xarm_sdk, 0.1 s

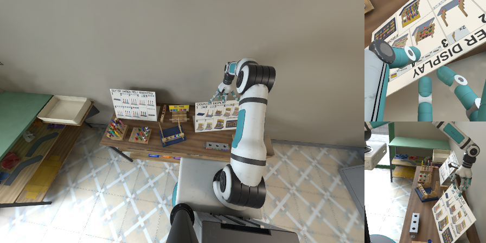R 691 -52 338, -14 -3 -99, 97 19 -15, 30, tips 0 -23 147, 111 -36 131, 14 19 147, -14 19 147, -110 -36 132. Base. Camera 12 194 1084, 51 5 -86, 10 -99 0
arm.set_servo_cartesian([691.4, -51.6, 337.6, -171.5, 0.2, 100.9])
arm.set_gripper_position(162)
arm.move_thumb(0.0, -22.7, 146.6)
arm.move_index(111.2, -35.8, 130.8)
arm.move_middle(13.5, 18.6, 146.6)
arm.move_ring(-13.9, 18.8, 147.1)
arm.move_little(-110.1, -35.8, 131.8)
base.move(0.0, 0.0, 0.0)

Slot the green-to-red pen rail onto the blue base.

arm.set_servo_cartesian([650.1, -52.2, 374.9, -171.2, 0.1, 100.9])
arm.set_gripper_position(160)
arm.move_thumb(0.0, -22.2, 146.6)
arm.move_index(113.9, -36.8, 127.9)
arm.move_middle(13.6, 19.0, 147.1)
arm.move_ring(-13.9, 18.9, 147.0)
arm.move_little(-114.1, -36.8, 127.8)
base.move(0.0, 0.2, 0.0)
